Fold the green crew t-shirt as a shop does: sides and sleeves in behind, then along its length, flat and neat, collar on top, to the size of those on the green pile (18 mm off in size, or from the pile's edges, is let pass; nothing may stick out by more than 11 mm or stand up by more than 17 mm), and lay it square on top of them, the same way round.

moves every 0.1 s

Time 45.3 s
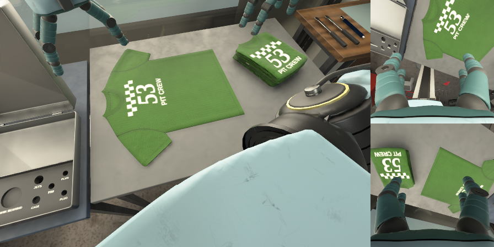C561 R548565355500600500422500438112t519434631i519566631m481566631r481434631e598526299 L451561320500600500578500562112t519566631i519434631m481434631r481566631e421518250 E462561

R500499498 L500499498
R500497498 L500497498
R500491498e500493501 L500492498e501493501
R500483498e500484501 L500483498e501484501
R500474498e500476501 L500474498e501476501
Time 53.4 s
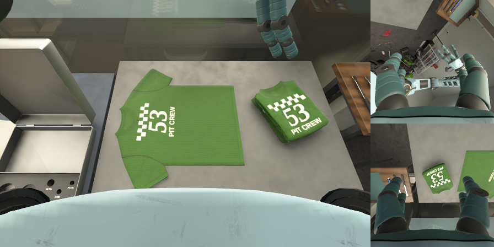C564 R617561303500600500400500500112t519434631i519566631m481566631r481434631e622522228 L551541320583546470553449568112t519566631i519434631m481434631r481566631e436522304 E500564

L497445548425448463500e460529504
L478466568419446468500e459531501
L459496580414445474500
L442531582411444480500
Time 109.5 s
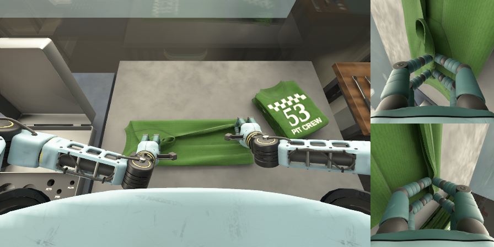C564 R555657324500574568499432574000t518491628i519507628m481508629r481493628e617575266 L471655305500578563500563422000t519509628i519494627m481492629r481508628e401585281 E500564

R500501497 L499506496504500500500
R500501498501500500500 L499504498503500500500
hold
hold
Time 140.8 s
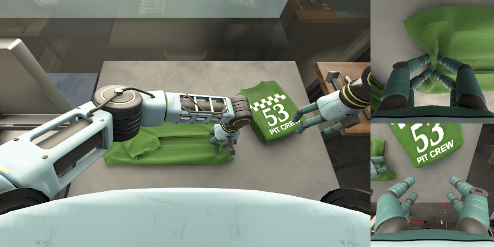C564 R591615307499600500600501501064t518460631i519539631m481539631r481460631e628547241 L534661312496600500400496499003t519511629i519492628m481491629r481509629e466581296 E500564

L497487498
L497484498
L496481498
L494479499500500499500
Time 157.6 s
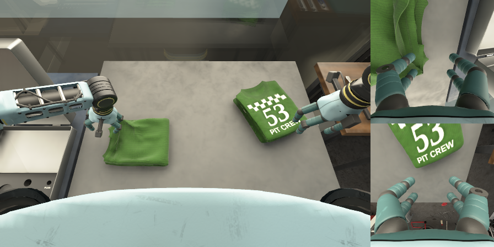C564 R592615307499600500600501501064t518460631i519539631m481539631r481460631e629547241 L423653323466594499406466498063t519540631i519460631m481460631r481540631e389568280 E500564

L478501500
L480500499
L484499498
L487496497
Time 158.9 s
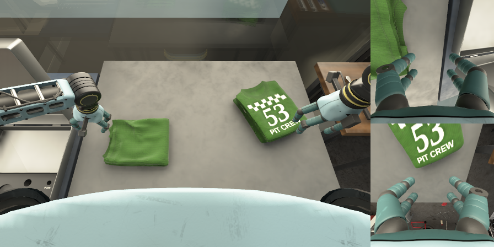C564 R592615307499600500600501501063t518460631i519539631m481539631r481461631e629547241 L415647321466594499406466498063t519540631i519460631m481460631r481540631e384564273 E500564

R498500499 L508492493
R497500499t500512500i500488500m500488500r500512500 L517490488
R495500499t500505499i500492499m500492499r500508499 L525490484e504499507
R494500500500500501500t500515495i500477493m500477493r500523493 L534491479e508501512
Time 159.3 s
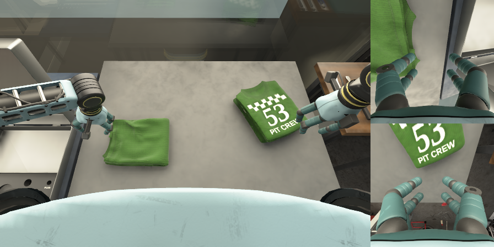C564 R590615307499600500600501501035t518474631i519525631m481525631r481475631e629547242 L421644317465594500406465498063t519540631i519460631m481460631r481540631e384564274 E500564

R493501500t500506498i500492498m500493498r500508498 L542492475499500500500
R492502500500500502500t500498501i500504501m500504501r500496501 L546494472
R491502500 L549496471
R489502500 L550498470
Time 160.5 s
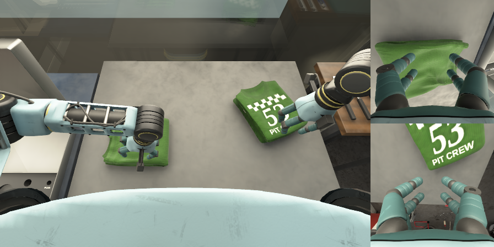C564 R578619308495600500600505501034t518475631i519525631m481525631r481475631e628550249 L461646296465594499406465499063t519540631i519460631m481460631r481540631e405578290 E500564

R482504501 L502513497
R482504501500500501500 L501512498
R482505501500500502500 L499510499
R482505501 L496507499
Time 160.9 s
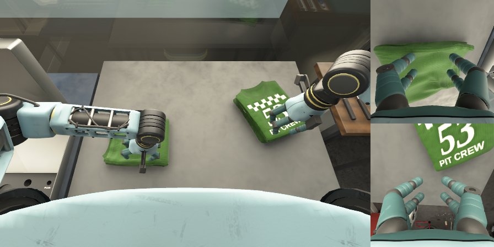C564 R573621309493600499600507501034t518475631i519525631m481525631r481475631e628552253 L461650296465594499406465499063t519540631i519460631m481460631r481540631e406580290 E500564

R481505501501500502500 L491504499
R481504501 L484502499e487493495
R481504500 L477501499e481489492
R481505500500500502500 L473500499
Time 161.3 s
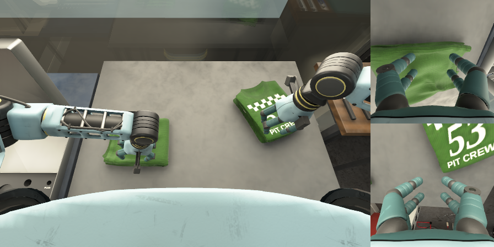C564 R567622309492600500600508501034t518475631i519525631m481525631r481475631e626554257 L456651296466594499406466499063t519540631i519460631m481460631r481540631e403578288 E500564

R482505500 L471500499
R481505500500500502500 L472500499
R481505500 L473500499
R481505500500500502500 L474500499
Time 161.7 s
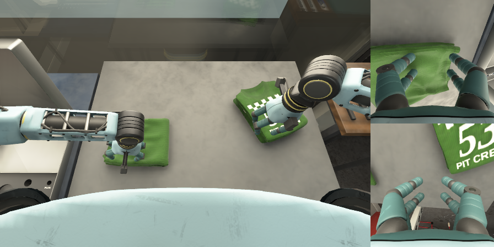C564 R561624309490600500599510501034t518475631i519525631m481525631r481475631e625556262 L447651295466594499406466499063t519540631i519460631m481460631r481540631e396575284 E500564

R481506501 L474501499
R480506501500500502500 L474501499
R479506500 L474501499
R478506500 L474501499
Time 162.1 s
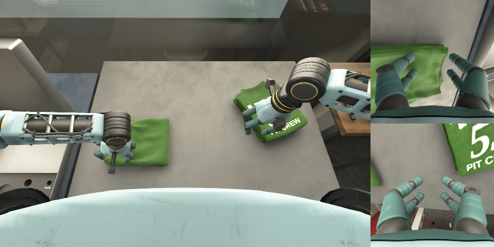C564 R554626310488599499599512501034t518475631i519525631m481525631r481475631e623559266 L439652295466594499406466499063t519540631i519460631m481460631r481540631e390572278 E500564

R478507500501500502500 L474501499
R478507500 L474501499
R478507500500500502500e490507517 L475502499
R477507500500500502500 L476502499
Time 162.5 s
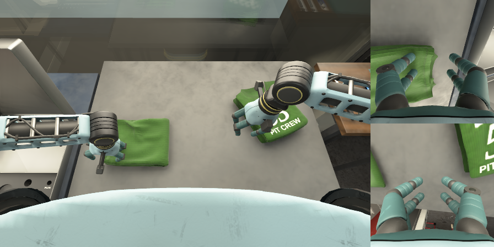C564 R547629310487599499599513501034t518475631i519525631m481525631r481475631e620562271 L431652295466594499406466499063t519540631i519460631m481460631r481540631e385569273 E500564

R476507500 L477502499
R476507500500500502500 L477501499
R476507500 L478501499
R476508500501500502500 L479501499
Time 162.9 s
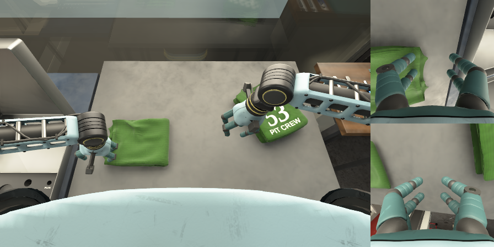C564 R540631311485599499599515501034t518475631i519525631m481525631r481475631e616565277 L423653295466594499406466499063t519540631i519460631m481460631r481540631e382566267 E500564

R475508500 L481501499
R475508500501500502500 L482501499
R475508500500500502500 L483500499
R474509500 L485496499
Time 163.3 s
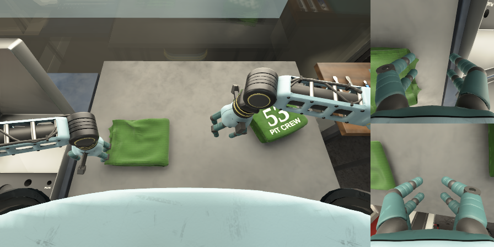C564 R531634311483599500599517501034t518475631i519525631m481525631r481475631e612569282 L417653295466594499406466499063t519540631i519460631m481460631r481540631e379563263 E500564

R474509500500500502500 L487490499
R474509500e482509516 L489483499
R475508499e482507515 L491478499
R482505499 L494482499
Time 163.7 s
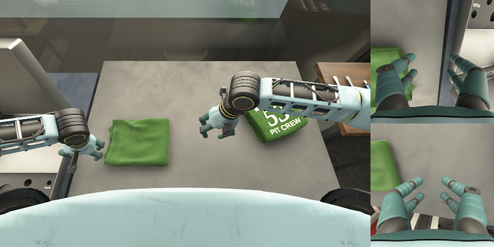C564 R523637311482598499598518501034t518475631i519525631m481525631r481475631e606572287 L414648295466594499406466499063t519540631i519460631m481460631r481540631e377560259 E500564

R490502499500500501500 L497489499
hold
hold
hold
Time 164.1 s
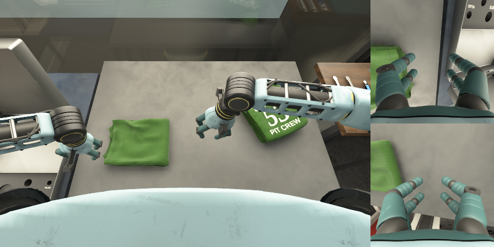C564 R521638311481598499598519501034t518475631i519525631m481525631r481475631e604573289 L413646295466594499406466499063t519540631i519460631m481460631r481540631e377559257 E500564

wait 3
R501500499 L501499499
hold
hold
R494502499 L499494499501501499500
R486505499501500500500 L497489500501501498500
R479506499 L496485500501500497500
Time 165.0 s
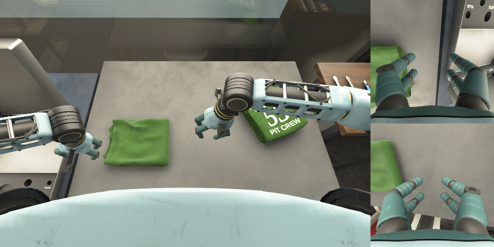C564 R520638311481598499598519501034t518475631i519525631m481525631r481475631e602574289 L413645295466594499406466499063t519540631i519460631m481460631r481540631e376558256 E500564

R476507499501500499500 L495485501500500497500
R475507499 L495485501500500496500
R474508499 L496485502
R472508499501500499500 L496485501501500496500
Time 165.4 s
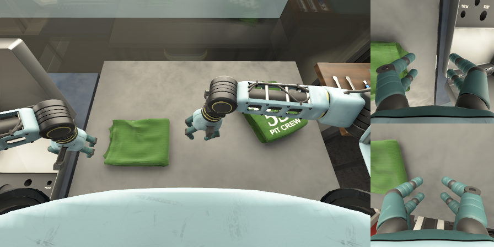C564 R512641311482598500598518501034t518475631i519525631m481525631r481475631e595577293 L412640296470595500405470499063t519540631i519460631m481460631r481540631e375555252 E500564

R470508499 L496486501501500496500
R467508498500500498500e466520507 L496486501500500496500
R465508498500500498500e463525503 L497487502500500496500
R464509498500500498500e461526500 L497487502500500496500
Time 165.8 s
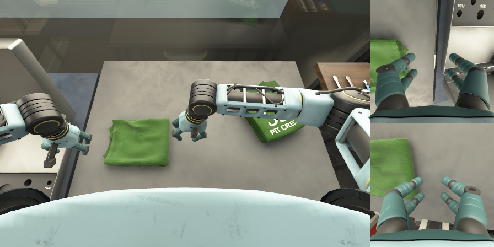C564 R501644311484599500599516501034t518475631i519525631m481525631r481475631e584582296 L410636296474597500403474499063t519540631i519460631m481460631r481540631e374552247 E500564

R465509499501500498500e461522499 L497487501500500496500
R467509499501500498500e462517499 L497487501500500496500
R470509498501500498500 L497487501500500496500
R476510498501500498500 L498488501500500496500
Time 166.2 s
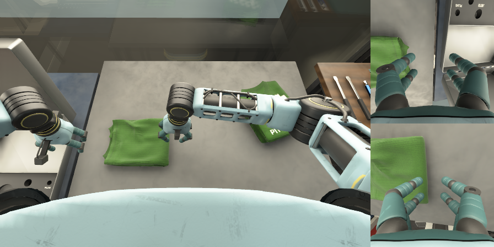C564 R490647311487599500599513502034t518475631i519525631m481525631r481475631e572588296 L409632297479598500402479499063t519540631i519460631m481460631r481540631e374550243 E500564

R481510498501500498500 L498488502500500496500
R487510499 L498488502500500496500
R492510499500500499500e487509495 L498488502500500496500
R495511499e490511492 L498489501500500496500
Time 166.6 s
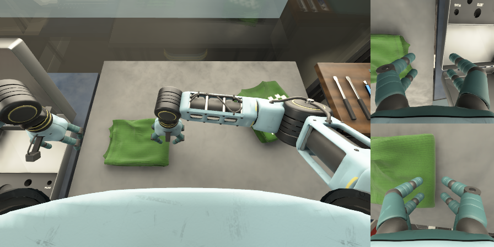C564 R485650311490599500599510502034t518475631i519525631m481525631r481475631e566590295 L408628298484599500401484499063t519540631i519460631m481460631r481540631e374549240 E500564

R497511499e492512491 L498489501500500496500
R498512499e493511491 L498489501500500497500
R498512499501500499500e493510492 L498490501500500496500
R499512499e493510491 L498490502500500496500
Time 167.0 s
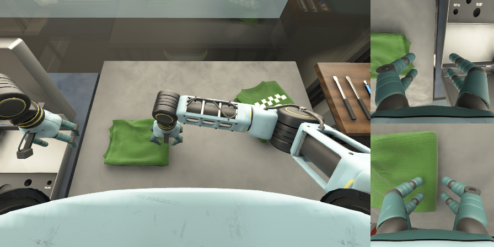C564 R483654311490600500599510502034t518475631i519525631m481525631r481475631e563594292 L408625299488599500401488499063t519540631i519460631m481460631r481540631e374548238 E500564

R500512499e494509492 L498491502500500496500
Re496507494 L499493501
hold
R500501499
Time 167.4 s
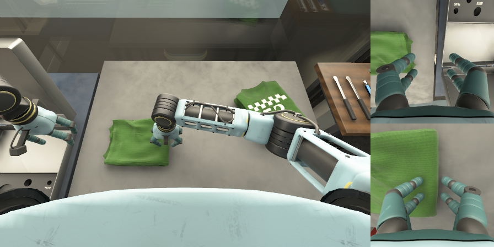C564 R483657311491600500600509502034t518475631i519525631m481525631r481475631e562596290 L407622299492600500400492499063t519540631i519460631m481460631r481540631e374547236 E500564

hold
hold
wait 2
R501501499
hold
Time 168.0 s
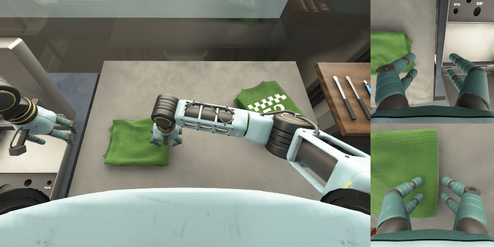C564 R483658311491600500600509502034t518475631i519525631m481525631r481475631e562596290 L407622299492600500400492499063t519540631i519460631m481460631r481540631e374547236 E500564

R501503499
R501503499
R501503499
R501503500
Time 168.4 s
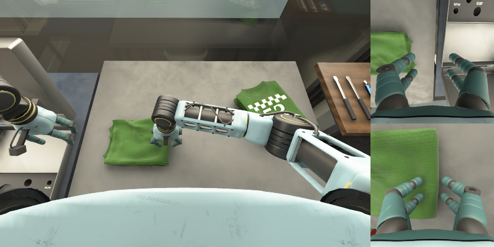C564 R483659311491600500600509502034t518475631i519525631m481525631r481475631e562597290 L407622299492600500400492499063t519540631i519460631m481460631r481540631e374547236 E500564

R500503500
R500503499
R500503499
R501503499t501500500
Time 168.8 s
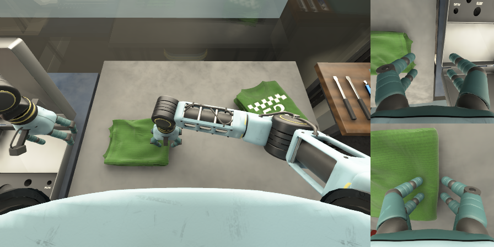C564 R483660311491600500600509502034t518475631i519525631m481525631r481475631e561597290 L407622299492600500400492499063t519540631i519460631m481460631r481540631e374547236 E500564

R501503499
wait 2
Rt500499501
R501502499
Rr500499501
hold
R501502499
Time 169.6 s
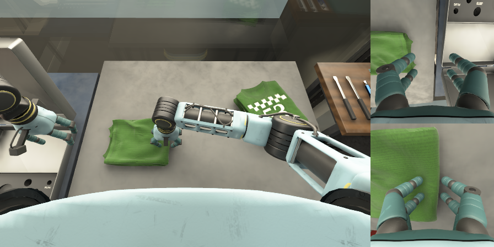C564 R483660311490600501600510502034t519475631i519525631m481525631r481475631e561597290 L407622300492600500400492499063t519540631i519460631m481460631r481540631e374547236 E500564

hold
hold
Rt500498500r500498500
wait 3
R500502499t499499500r500498501
hold
R499502499
R499502499
R498502499t500499500i500499500m500499500r500501500
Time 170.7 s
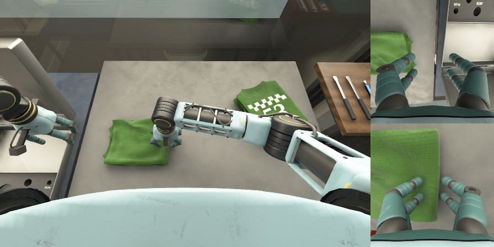C564 R482660311490600501600510502034t518475631i519525631m481525631r481475631e561597289 L407622300492600500400492499063t519540631i519460631m481460631r481540631e374547236 E500564

R498502499t501507498i500489497m500488497r500511497
R498502499t501514496i500477492m500477492r500523492
R499502499t500523491i500466483m500466483r500534483
R500502499t500522490i500469482m500469482r500532482
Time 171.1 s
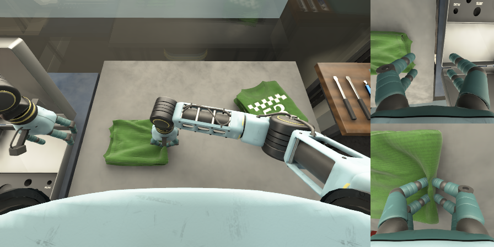C564 R482661311490600500600510502001t518488626i519506624m481509626r481490626e560597289 L407622300492600500400492499063t519540631i519460631m481460631r481540631e374547236 E500564

R500501499t500513495i500483492m500480490r500521489 L502499499
R499501499t500508498i500490496m500485494r500515494
R499502499t500507499i500492498m500488496r500513496
R498502499t500508498i500490496m500486494r500515494
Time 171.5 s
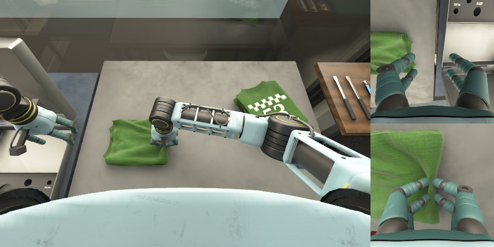C564 R481661311491600501600509502001t519489628i519507626m481510628r481491628e559597289 L407622300492600500400492499063t519540631i519460631m481460631r481540631e374547236 E500564

R498502499t500509498i500489496m500485494
R498502499t500510496i500486494m500483492r500517492
R498502499t500511496i500485493m500481491r500518491
R498503499t500514494i500480490m500477488r500523488
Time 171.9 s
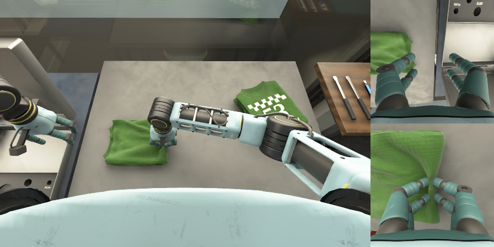C564 R480661311491600501600509502001t519490628i519507627m481509628r481491628e558597289 L407622300492600500400492499063t519540631i519460631m481460631r481540631e374547236 E500564

Rt500516492i500477487m500474485r500526485
R498502499t500521488i500471480m500468478r500532478
Rt500524485i500467475m500464473r500536473
R498502499t500525485m500463472r500537472
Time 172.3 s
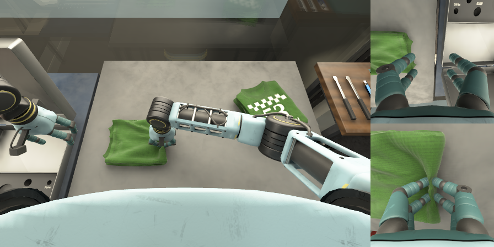C564 R479661311491600501600509502000t518490628i519506627m481509628r481491628e558597290 L407622300492600500400492499063t519540631i519460631m481460631r481540631e374547236 E500564

Ri500467474r500537471
Rm500463471
Rt500525484
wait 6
R500499499
R500497499499500500500e498503496
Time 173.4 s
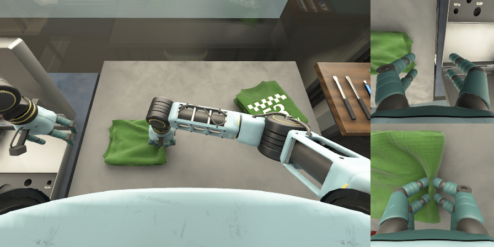C564 R479661311491600501600509502000t518490628i519506627m481509628r481491628e557597289 L407622300492600500400492499063t519540631i519460631m481460631r481540631e374547236 E500564

R499495499e498505495
R499492499499501501500e498506494
R498489499e498505495
R499488499500500501500e498504495
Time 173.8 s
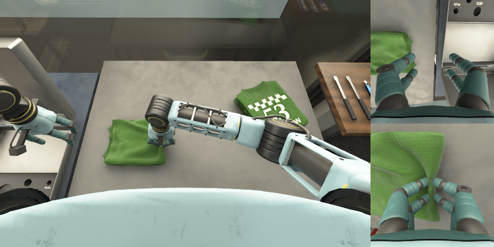C564 R479658311490600500600510501000t518490628i519506627m481509628r481491628e557599288 L407622299492600500400492499063t519540631i519460631m481460631r481540631e374547236 E500564

R498487499e497503496
R498485500500499501500e497502496
R497483500
R497483500500499501500
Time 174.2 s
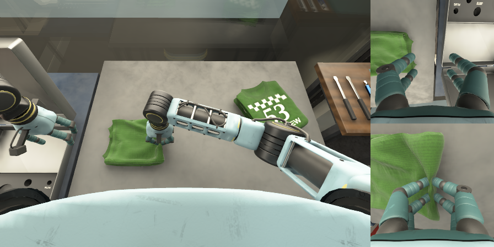C564 R478654311489599499599511502000t518490628i519506627m481509628r481491628e556600286 L407622299492600500400492499063t519540631i519460631m481460631r481540631e374547236 E500564

R496481501
R496480501500500501500
R496478501500500502500
R496477501
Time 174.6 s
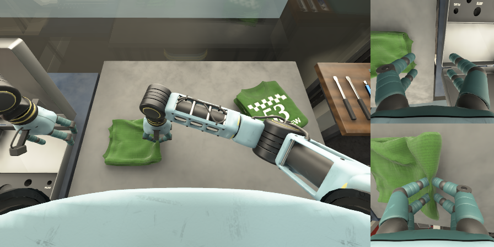C564 R476648311488599499599512502000t518490628i519506627m481509628r481491628e555599287 L407623299492600500400492499063t519540631i519460631m481460631r481540631e374547236 E500564

R495476501
R495476502500499501500
R496482501
hold
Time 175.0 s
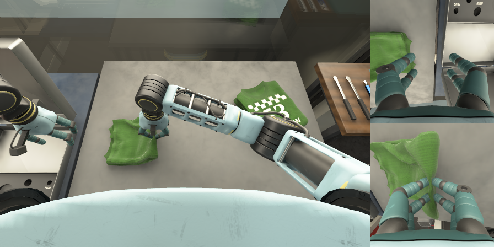C564 R474640312487599499599513503000t518490628i519506627m481509628r481491629e554597289 L407622299492600500400492499063t519540631i519460631m481460631r481540631e374547236 E500564

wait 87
Ri500467474
hold
hold
hold
hold
hold
hold
hold
hold
hold
R498493500
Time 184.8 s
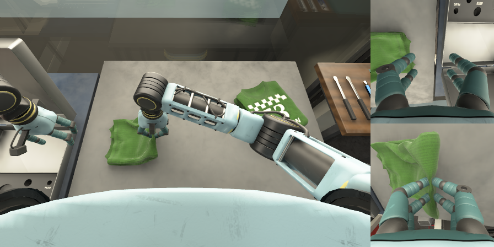C564 R474640312486599499599514503000t518490628i519506627m481509628r481491629e554597289 L407623299492600500400492499063t519540631i519460631m481460631r481540631e374547236 E500564

R494487502500499499500
R492481503501498499500
R491480503501498498500
R492479503501498499500
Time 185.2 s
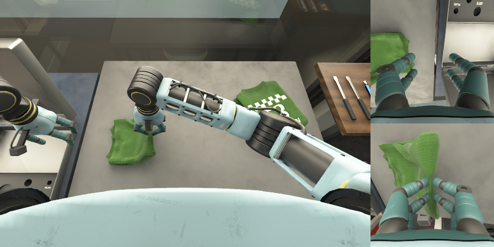C564 R472635313488599499599512505000t518490628i519506627m481509628r481491629e550595291 L407623299492600500400492499063t519540631i519460631m481460631r481540631e374547236 E500564

R492479504500498499500e487487509
R493479504500498499500
R494479504500498498500
R494479504500498498500
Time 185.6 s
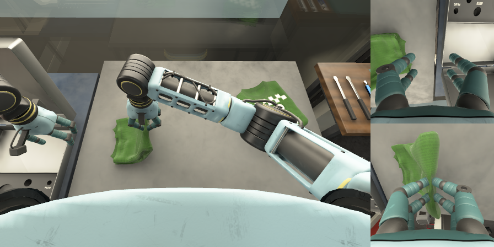C564 R469628314489599499599511507000t518490628i519506627m481509628r481491629e546591293 L407622299492600500400492499063t519540631i519460631m481460631r481540631e374547236 E500564

R495479504501498499500
R496479504501498499500
R497479504501498499500
R498479504500497498500
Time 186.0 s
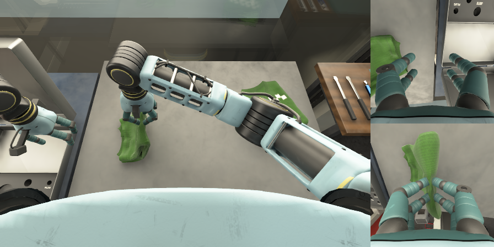C564 R467622316491600500599509509000t519490628i519506627m481509628r481491629e543587295 L407622299492600500400492499063t519540631i519460631m481460631r481540631e374547236 E500564

R498479505500496498500
R498478505500496498500
R499477505501496498500e493480510
R499477505501496497500e495474513
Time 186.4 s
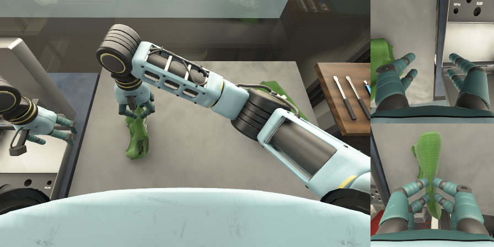C564 R466615318493600499599507513000t519490628i519506627m481509628r481491629e540583297 L407622299492600500400492499063t519540631i519460631m481460631r481540631e374547236 E500564

R500477506501496497500e497471514
R501477506500496497500e497469514
R501477506500496498500e498470512
R502478506500496498500e498471511
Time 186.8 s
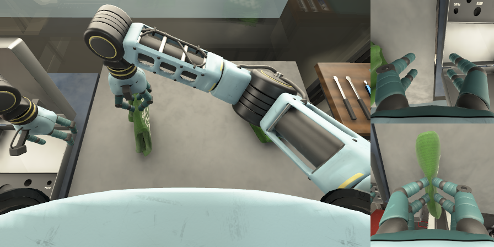C564 R466608320497600500598503518000t519490628i519506627m481509628r481491629e540573301 L407622299492600500400492499063t519540631i519460631m481460631r481540631e374547236 E500564

R502479505500496498500e498472509
R502481504500496498500e498473508
R503482504501495498500e498477506
R505483505501494498500e500480505
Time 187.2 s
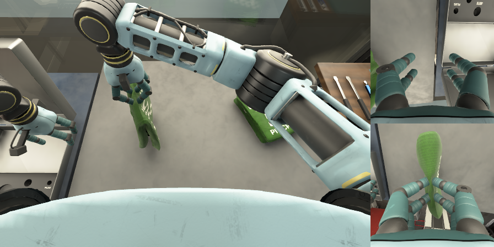C564 R466602322499600500597501522000t519490628i519506627m481509628r481491628e539565304 L407622299492600500400492499063t519540631i519460631m481460631r481540631e374547236 E500564

R506484505500493499500e502484504
R509486506500492500500e506481506
R511487507500491500500e510481506
R515487508500491500500e512479507
